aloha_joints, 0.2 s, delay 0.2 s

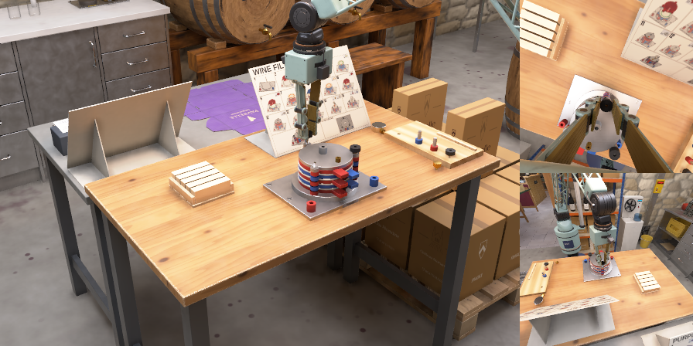R joints -22 38 83 0 59 -171, 829 320 144, 0 0 -100, 22 -98 0, 30. Torso joints 40. Camera -432 1355 899, 72 -49 -48, -57 -82 -2
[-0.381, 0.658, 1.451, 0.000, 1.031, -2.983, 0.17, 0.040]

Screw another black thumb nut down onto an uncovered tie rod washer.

[-0.381, 0.658, 1.454, 0.000, 1.027, -2.983, 0.11, 0.040]
